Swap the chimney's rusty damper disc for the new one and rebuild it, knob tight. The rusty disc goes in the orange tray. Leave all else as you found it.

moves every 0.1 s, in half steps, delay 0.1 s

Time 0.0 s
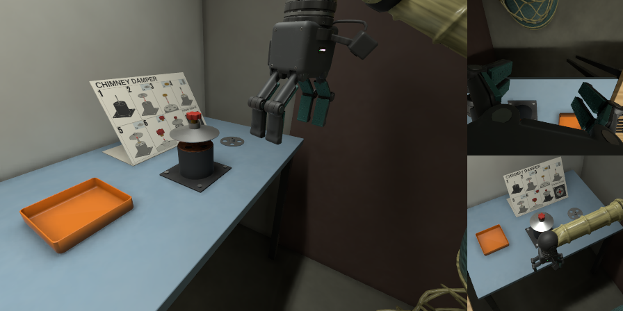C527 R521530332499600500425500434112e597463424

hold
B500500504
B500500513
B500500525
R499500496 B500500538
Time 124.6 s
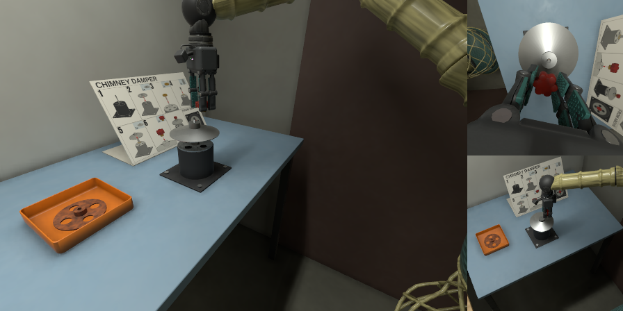C527 R475538408500600500437500577037e586452444

R499502497
hold
R501498498500500500500
hold
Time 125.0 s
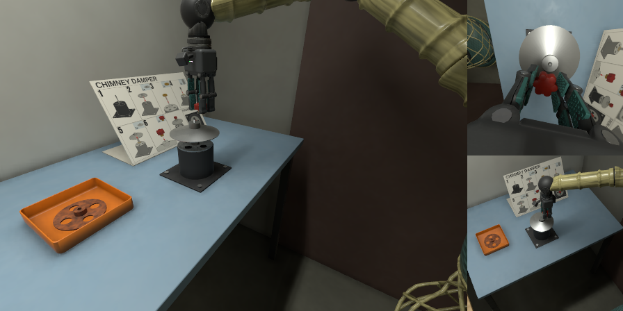C527 R474539407500600500430500571037e585453444

hold
hold
R489500490
R477504480
R474510477
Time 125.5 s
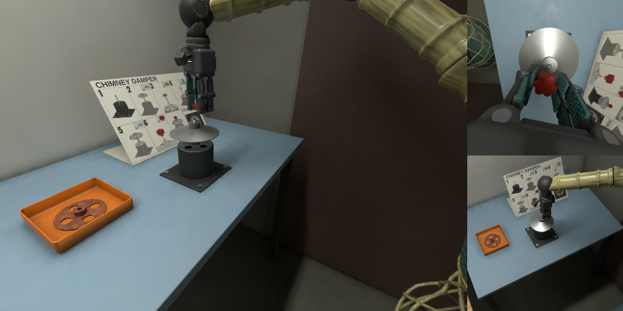C527 R473539406500600500430500571037e584453444

R479514480
R490514491
R497512497
R500512500
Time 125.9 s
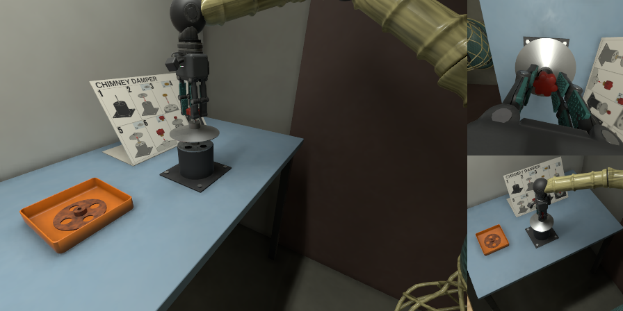C527 R469543403500600500430500571037e579454441

R500510500
R501506498
hold
hold
R500502500500544500500
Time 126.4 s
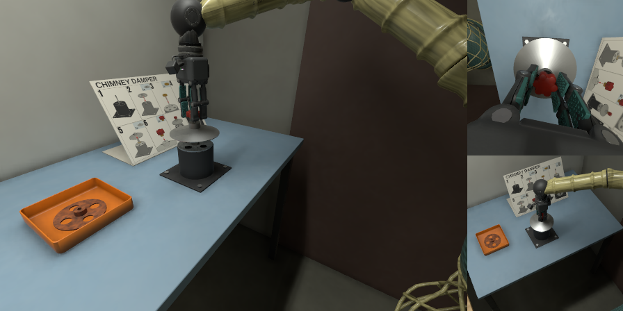C527 R469544403499600500430499571037e579455441

R500502500500590500500
R500502500500608500500
R500502500500610500500e499458460
R500502500500608500500
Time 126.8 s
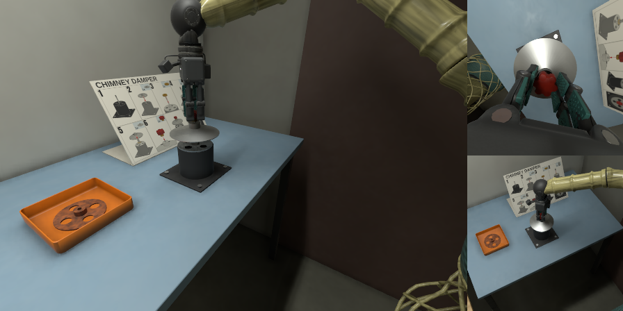C527 R469544403499600500476500597037e578450437

R500502500500608500500
R502502501500608500500e493456449
R502502501500608500500
R500502500500608500500
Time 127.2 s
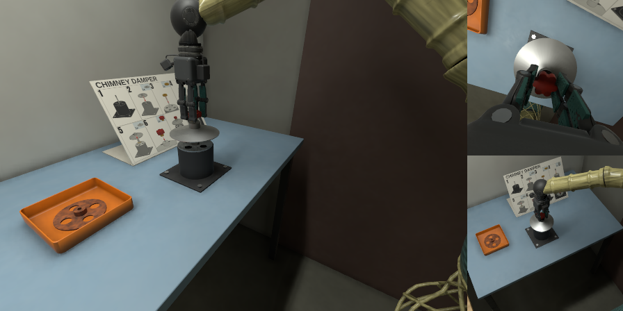C527 R469544403500600500555500584037e577440426

R500502500500608500500
R502502501502608501500e490458429
R502502501502608501500
R502500501502608501500e486464422
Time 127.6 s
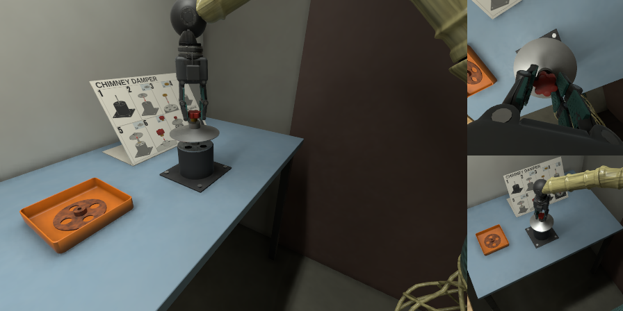C527 R469544403500600500599500517037e575432414

R502500501502606501500
R502500501502604501500
R502500501502604501500
R502500501502604501500e490490459
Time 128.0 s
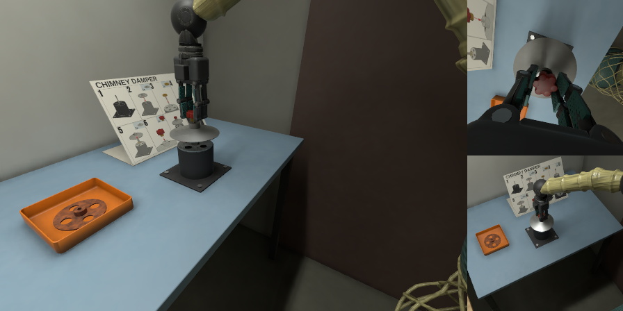C527 R469544403499600499581500441037e572425398

R500500500502600501500e497498491
R502496501500566500500e501500504
R502492501502526501500e505500510
Re505500510
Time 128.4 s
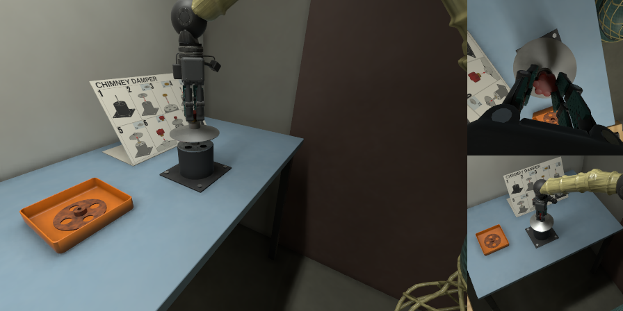C527 R469544403499600499526500403037e571424393

hold
hold
hold
R501498498500500500500
